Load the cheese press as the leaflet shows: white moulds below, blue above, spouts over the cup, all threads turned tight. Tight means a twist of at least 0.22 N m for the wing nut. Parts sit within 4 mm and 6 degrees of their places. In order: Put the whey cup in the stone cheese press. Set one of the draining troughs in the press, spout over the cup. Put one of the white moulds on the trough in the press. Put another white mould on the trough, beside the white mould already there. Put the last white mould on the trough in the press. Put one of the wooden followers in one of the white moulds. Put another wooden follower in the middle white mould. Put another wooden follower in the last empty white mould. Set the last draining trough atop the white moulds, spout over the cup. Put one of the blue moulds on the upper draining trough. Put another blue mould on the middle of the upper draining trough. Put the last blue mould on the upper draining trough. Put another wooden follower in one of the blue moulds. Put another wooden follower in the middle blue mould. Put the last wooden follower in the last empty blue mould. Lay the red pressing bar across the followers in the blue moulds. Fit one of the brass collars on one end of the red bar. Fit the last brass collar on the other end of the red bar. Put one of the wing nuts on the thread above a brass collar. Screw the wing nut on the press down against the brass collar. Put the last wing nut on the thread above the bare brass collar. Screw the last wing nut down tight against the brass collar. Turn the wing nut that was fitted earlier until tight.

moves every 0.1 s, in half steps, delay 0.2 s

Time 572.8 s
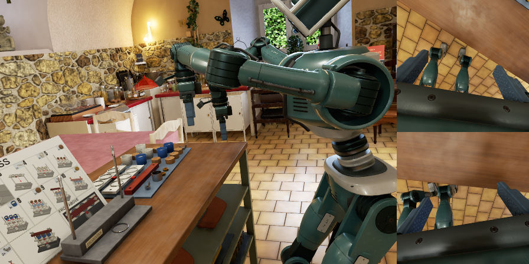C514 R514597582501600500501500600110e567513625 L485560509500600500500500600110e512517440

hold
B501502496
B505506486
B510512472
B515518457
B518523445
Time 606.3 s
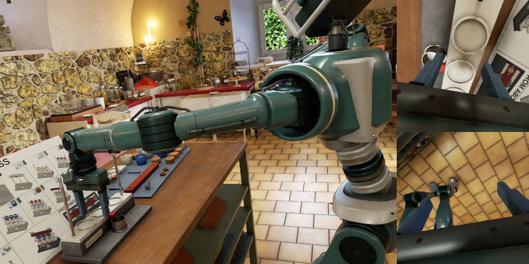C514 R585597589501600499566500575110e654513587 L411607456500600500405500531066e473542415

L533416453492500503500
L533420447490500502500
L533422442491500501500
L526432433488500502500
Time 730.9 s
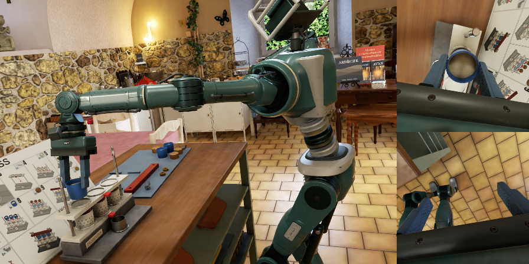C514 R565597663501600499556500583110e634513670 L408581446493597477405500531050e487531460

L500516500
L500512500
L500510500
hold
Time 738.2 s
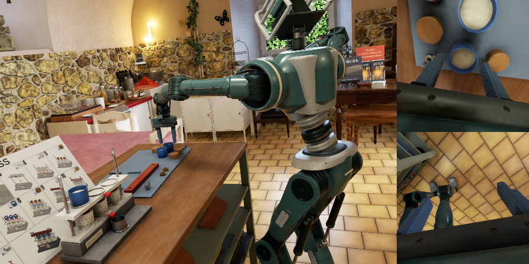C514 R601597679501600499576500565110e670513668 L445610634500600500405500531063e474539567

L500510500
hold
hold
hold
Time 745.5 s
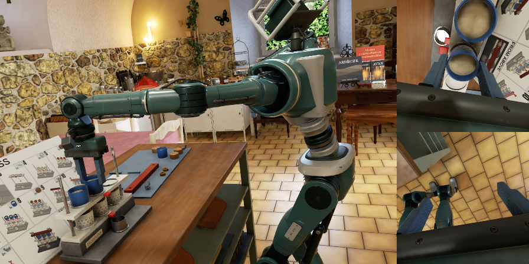C514 R564597663501600499555500583110e633513670 L413585462500600500405500531050e488534458

hold
L500500500500500500510
L500500500500500500509
hold
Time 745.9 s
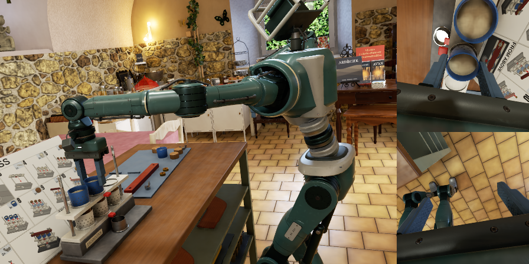C514 R564597663501600499555500583110e633513670 L413586462500600500405500531050e488534458

hold
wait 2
L502478501500500500504
L503456508
L509444530
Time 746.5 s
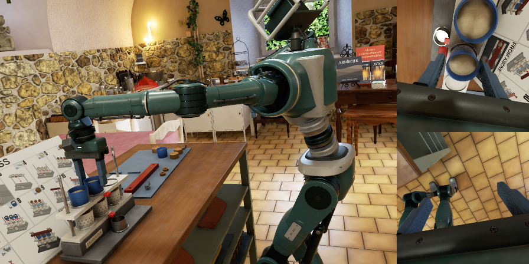C514 R564597663501600499555500583110e633513670 L413586462500600500405500531060e488534458

L517448557
L525466584501498498500
L527484600503496499500e502488501
L526502609505494498500
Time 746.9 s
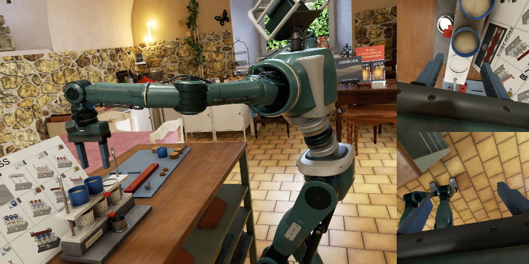C514 R564597663501600499555500583110e633513670 L416575470500600500405500531063e489532457

L521512613507492499500
L520522613508490497500
L518524612508490497500
L516526611510490498500
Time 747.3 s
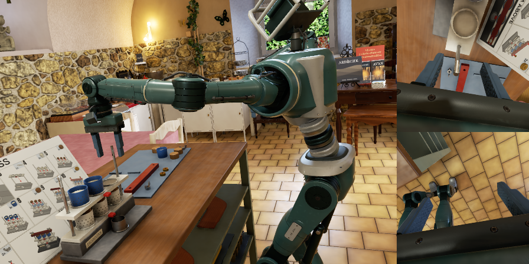C514 R564597663501600499555500583110e633513670 L421576493500600503404500526063e488530459

L516526611510492498500
L518526612510492498500
L516526611509490499500e478490543
L516526611509490499500
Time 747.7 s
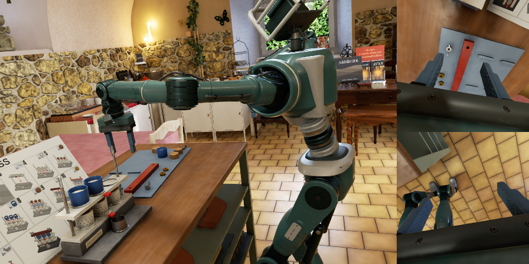C514 R564597663501600499555500583110e633513670 L424581516502600509402500520063e484530465

L516524611509490499500
L517526609509490499500
L517524609509490499500
L518526612509492499500
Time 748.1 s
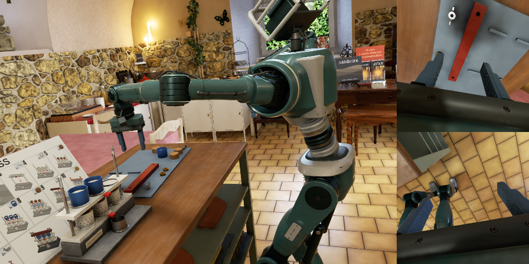C514 R564597663501600499555500583110e633513670 L427587539502599515401500512063e478529475

L516524611509492499500
L516524611509490499500e482504573
L515524608509490499500e485504576
L514526610508490501500e491506579
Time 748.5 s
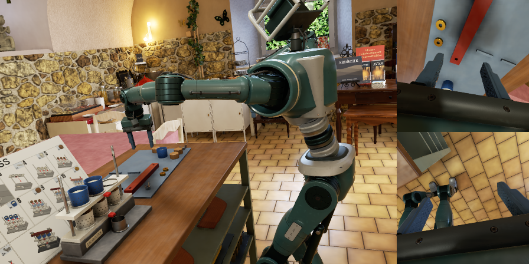C514 R564597663501600499555500583110e633513670 L431592562501598521400500506063e474530488

L516526611508490501500
L517524609509490499500
L516524611509490499500
L515524608508490501500
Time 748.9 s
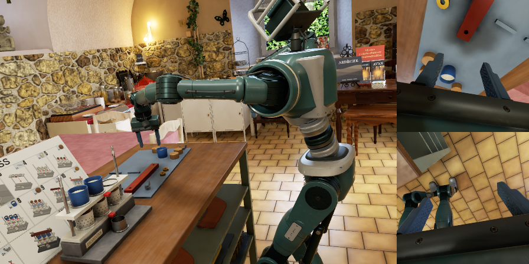C514 R564597663501600500555500583110e633513670 L434597586500597526400500498063e472531505

L515524608508492501500
L512520594508492501500
L511518581506494501500
L506512557506494502500
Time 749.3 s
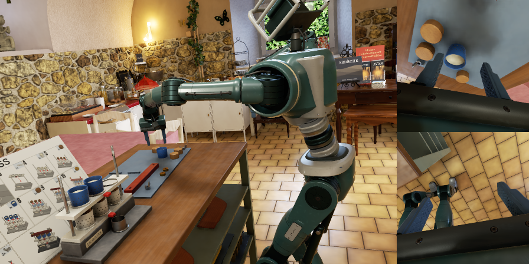C514 R564597663501600500555500583110e633513670 L437602608498595531400501492063e473536524

L506510537
L502504516
hold
hold
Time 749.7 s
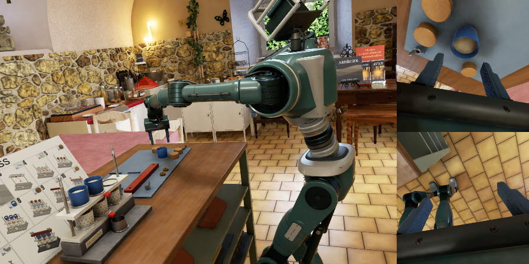C514 R564597663501600499555500583110e633513670 L439605619496594534401500488063e477540535

L500500500
L500502500
L500512496
L500524489
L500534489
L499536493
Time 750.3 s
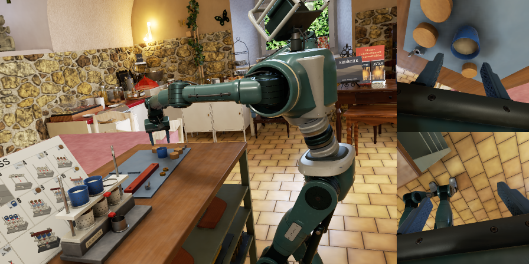C514 R564597663501600499555500583110e633513670 L439606619496594534401500489063e477541536

L499530497
L500524500
L500516500
L500512500
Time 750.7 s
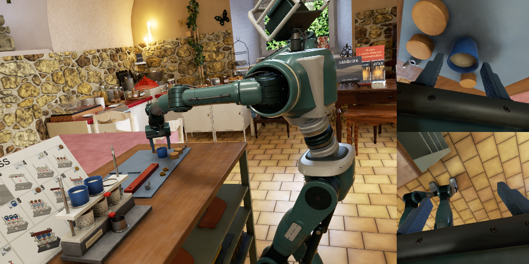C514 R564597663501600499555500583110e633513670 L439613617496594534401500489063e476544535

hold
hold
hold
hold
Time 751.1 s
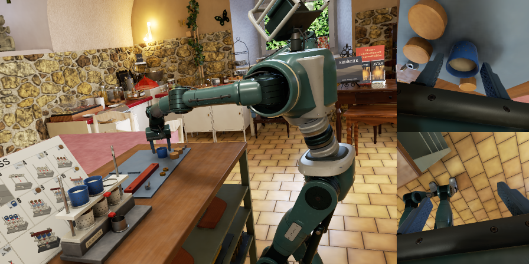C514 R564597663501600499555500583110e633513670 L439615617496594534401500489063e477546535

L500500500500500500479
hold
hold
hold
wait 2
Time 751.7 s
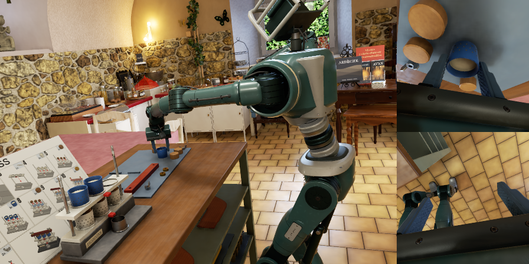C514 R564597663501600499555500583110e633513670 L439615617496594534401500489050e477546535

L500478500
L499452497
L498426488
L501418472500502500500
L502432440500506500500e480450429
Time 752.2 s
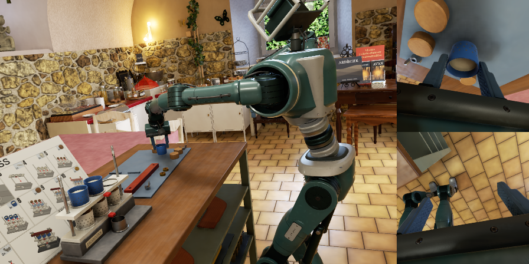C514 R564597663501600499555500583110e633513670 L438609617496594534401500488050e476543535

L500456407500508500500e478460399
L499474389501510498500e484470385
L501480385501510498500
L501480385498510499500
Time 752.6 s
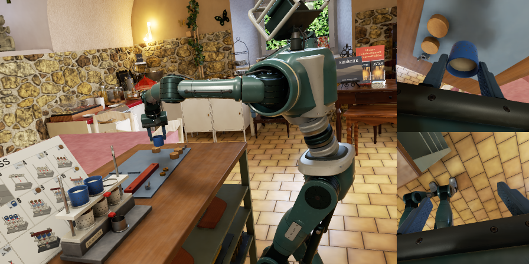C514 R564597663501600499555500583110e633513670 L439597603496594534400499492050e473533520

L501480385498510499500
L501482385498512499500
L501482385500512500500
L502482383498510499500
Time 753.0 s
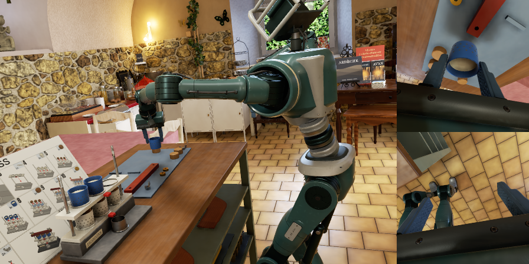C514 R564597663501600499555500583110e633513670 L439592579499594534400499499050e472530497

L501480385499510497500
L501480385499510497500
L499480384500512500500
L501482385500512500500
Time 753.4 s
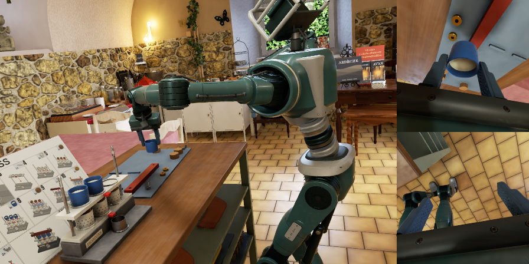C514 R564597663501600499555500583110e633513670 L440588556502594534400500507050e478531476

L500482383498510499500
L501480385498510499500
L501480385498510499500
L499480384500510500500
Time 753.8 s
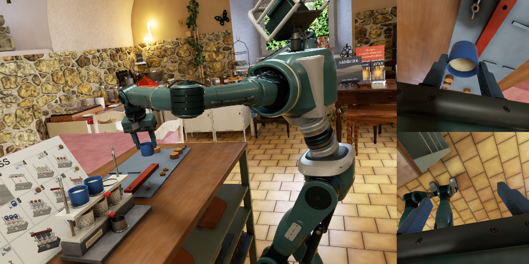C514 R564597663501600499555500583110e633513670 L440584532505594534401500514050e487535460

L500480383500510500500
L500482383498510499500
L498482386498510499500
L496482387498510499500
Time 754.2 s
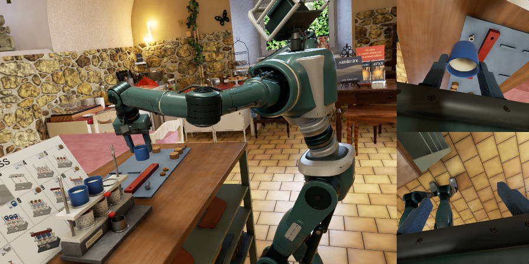C514 R564597663501600499555500583110e633513670 L440580508507594534402499522050e497539448

L486484390498510499500
L458494410500510500500
L428506435500508500500
L416516467e442468554
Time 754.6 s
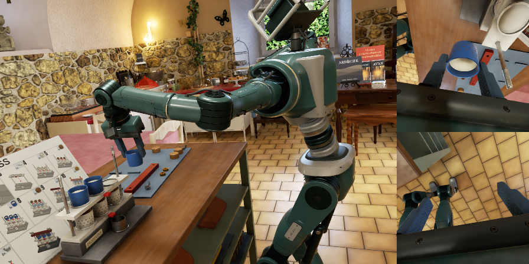C514 R564597663501600499555500583110e633513670 L438576485510594533404500529050e502541444

L420518488e439466561
L440512498
L458510502
hold
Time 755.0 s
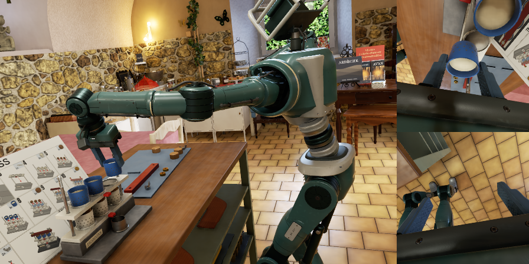C514 R564597663501600499555500583110e633513670 L424579478511594533405500531050e492536453

L491502501
hold
hold
L499512502
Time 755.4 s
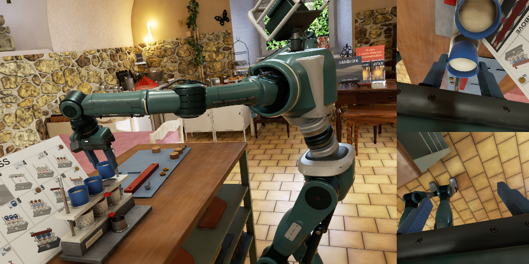C514 R564597663501600499555500583110e633513670 L419580478511594533405500531050e488534458

L500524500
L500524500
L500516500
L500512500
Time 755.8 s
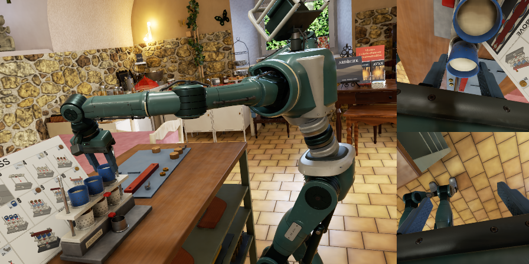C514 R564597663501600499555500583110e633513670 L419583478511594533405500531050e488535458

L500510500
L500506500
L500502500
hold
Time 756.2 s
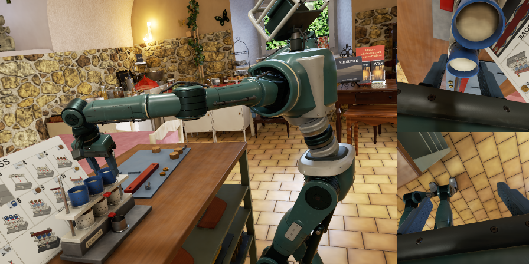C514 R564597663501600499555500583110e633513670 L419586478510594533405500531050e488536458

hold
L500500500500500500510
L500500500500500500509
hold
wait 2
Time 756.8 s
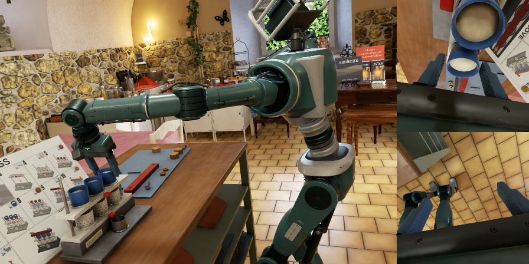C514 R564597663501600499555500583110e633513670 L419586478510594533405500531059e488536458

hold
L500478500
L502456505
L510444528
L519446554498502499500
L525466578496506500500
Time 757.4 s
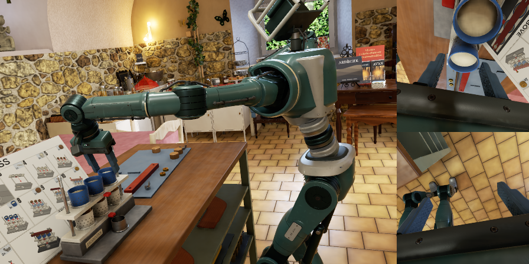C514 R564597663501600499555500583110e633513670 L419582479510594533405500531059e488535458

L529490595493510501500
L531510602491516505500
L531520602490518504500
L533526601489520506500e484488522
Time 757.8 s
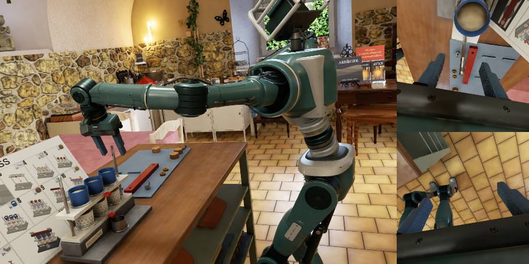C514 R564597663501600499555500583110e633513670 L424574494511595529406500535059e489533457

L531528600487520505500
L530526598488522508500
L530528598488522508500
L529526599488520508500
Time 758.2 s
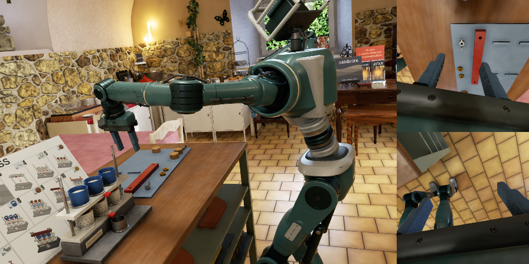C514 R564597663501600499555500583110e633513670 L429579512510597521411500546059e486532462

L529528599488520508500
L529526601490522509500
L529528601490522509500
L529526599489520511500e475486580
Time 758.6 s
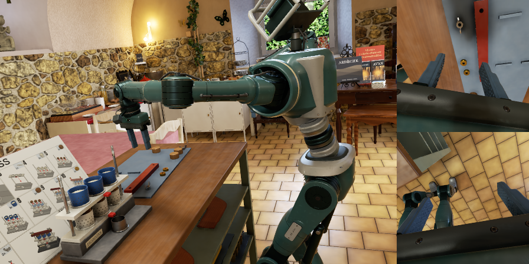C514 R564597663501600500555500583110e633513670 L435584533507599510419500559059e480530472

L529526599491520511500e478484586
L527526600491522511500
L527528600491522511500
L529526601491522511500
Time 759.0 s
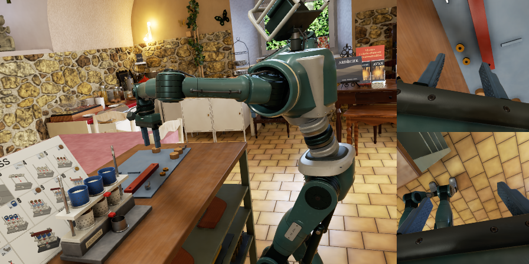C514 R564597663501600500555500583110e633513670 L442590556500600500430500572059e474527489

L527524600493520512500
L528526603493522512500
L528528603493522512500
L529526601495522513500
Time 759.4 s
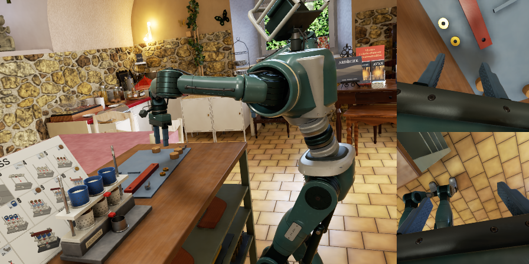C514 R564597663501600500555500583110e633513670 L448596577492599494442500582059e472528510

L527524600494520515500
L527526600494520515500
L527526600495520513500
L524524591496520514500
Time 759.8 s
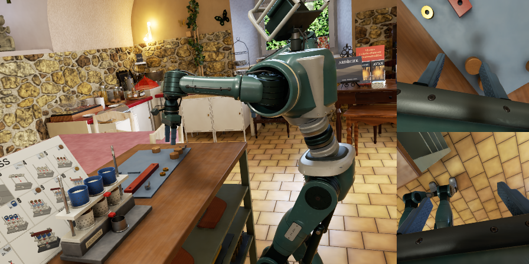C514 R564597663501600500555500583110e633513670 L453601598481598490455500590059e476531532

L520518576497516512500
L514512554499512508500
L509508536500508504500
L502504516
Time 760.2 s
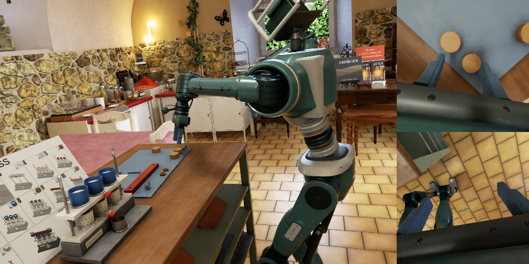C514 R564597663501600499555500583110e633513670 L458606616472596490467501594059e485536551

hold
hold
L492512499499500502496
L488526497
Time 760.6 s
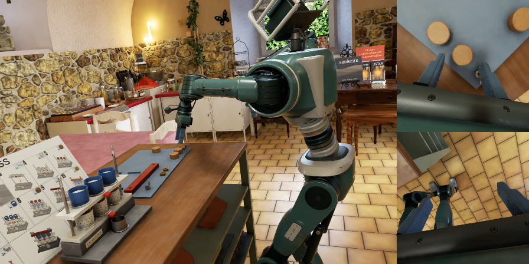C514 R564597663501600499555500583110e633513670 L460607622469595491471500596059e489538555

L488536497500500500500
L492536499
L496530500
L500524500
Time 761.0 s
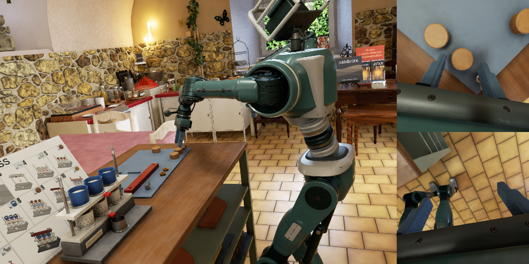C514 R564597663501600499555500583110e633513670 L458612622469594490471500596055e489541556

L500518500
L500512500
hold
hold
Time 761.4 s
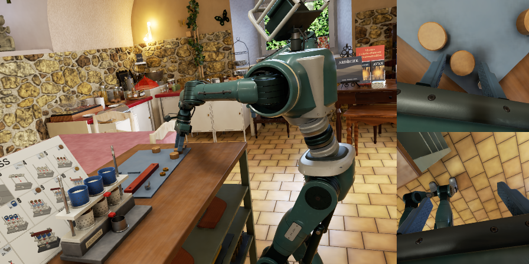C514 R564597663501600499555500583110e633513670 L457617622469595491471500596055e489544556

hold
hold
L500500500500500500479
hold
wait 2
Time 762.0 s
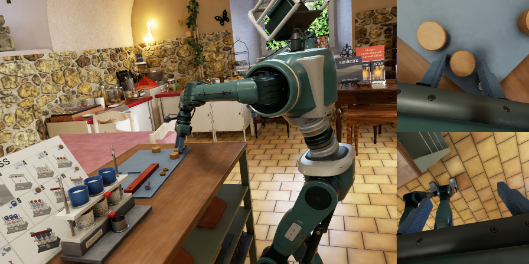C514 R564597663501600499555500583110e633513670 L457618622469594491471500596051e489544557

hold
hold
L500500500500500500493
L500500500500500500504
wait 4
L500478500
L499454497
L495430491500498500500
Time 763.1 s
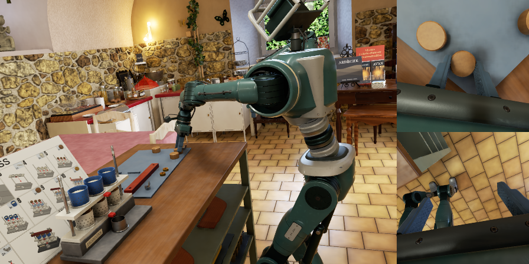C514 R564597663501600499555500583110e633513670 L457618622469594491471500596039e489544556

L490422478500496500500
L478432449500490500500e469446454
L466452421500486500500e460448431
L457468401498482499500e457464417
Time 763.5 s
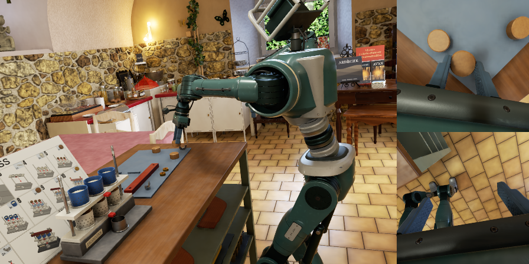C514 R564597663501600499555500583110e633513670 L456605620468594491470500595039e487537553

L456474399499482497500e462470415
L456478399498482499500e469476415
L458478400500482500500
L456478399500482500500
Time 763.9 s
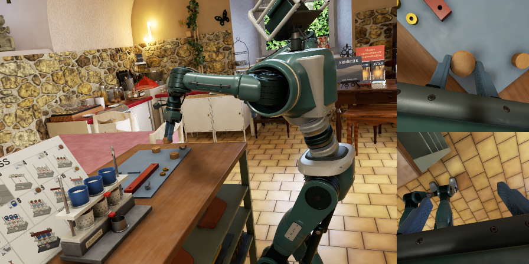C514 R564597663501600499555500583110e633513670 L450598604470594487461500592039e478528537

L454476398500482500500
L455476401498482499500
L457476401498482499500
L456478399498482499500
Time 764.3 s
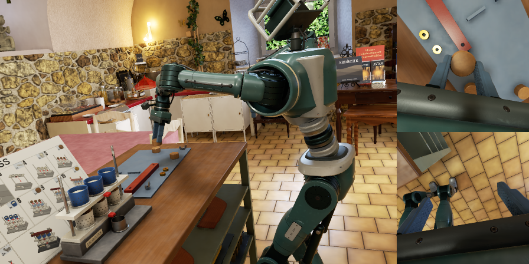C514 R564597663501600499555500583110e633513670 L439592580472595484448499585039e474524518

L456478399500482500500
L458476400500482500500e506492431
L456476399500482500500e510488435
L456476399499482502500e511494439
